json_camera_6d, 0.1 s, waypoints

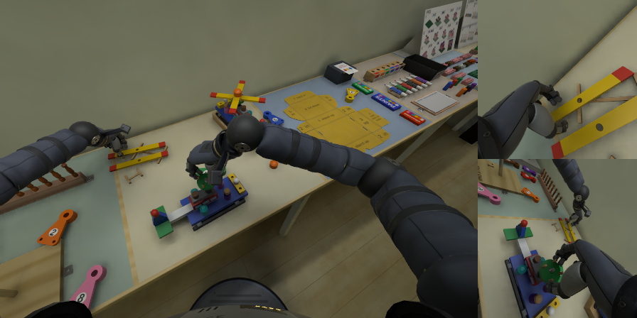R -92 50 549, -1 61 79, -93 -29 22, 44, tips 16 15 124, 24 77 126, 6 72 124, -10 42 58, -22 41 53. L -469 -34 783, 0 62 78, 32 75 -59, 42, tips 15 -19 124, 24 -75 125, 6 -75 125, -10 -40 66, -21 -39 59. Base. Head 0 52. Camera 622, 0 -62 -78
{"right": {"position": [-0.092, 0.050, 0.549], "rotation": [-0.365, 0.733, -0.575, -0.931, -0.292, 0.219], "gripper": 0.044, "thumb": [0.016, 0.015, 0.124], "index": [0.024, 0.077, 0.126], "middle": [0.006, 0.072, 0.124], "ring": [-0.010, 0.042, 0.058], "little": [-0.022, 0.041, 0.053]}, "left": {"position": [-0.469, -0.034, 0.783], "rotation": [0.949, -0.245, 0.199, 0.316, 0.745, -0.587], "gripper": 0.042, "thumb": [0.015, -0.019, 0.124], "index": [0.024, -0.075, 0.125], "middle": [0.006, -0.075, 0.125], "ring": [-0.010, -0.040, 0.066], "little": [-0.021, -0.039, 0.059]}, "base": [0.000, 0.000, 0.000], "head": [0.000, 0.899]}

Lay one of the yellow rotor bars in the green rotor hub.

{"right": {"position": [-0.093, 0.065, 0.566], "rotation": [-0.358, 0.734, -0.577, -0.934, -0.286, 0.215], "gripper": 0.030, "thumb": [0.016, 0.021, 0.124], "index": [0.023, 0.072, 0.125], "middle": [0.006, 0.073, 0.124], "ring": [-0.010, 0.042, 0.058], "little": [-0.022, 0.041, 0.053]}, "left": {"position": [-0.469, -0.028, 0.791], "rotation": [0.952, -0.239, 0.193, 0.307, 0.749, -0.587], "gripper": 0.041, "thumb": [0.015, -0.018, 0.124], "index": [0.024, -0.075, 0.125], "middle": [0.006, -0.075, 0.125], "ring": [-0.010, -0.040, 0.065], "little": [-0.021, -0.039, 0.059]}, "base": [0.000, 0.000, 0.001], "head": [-0.002, 0.896]}
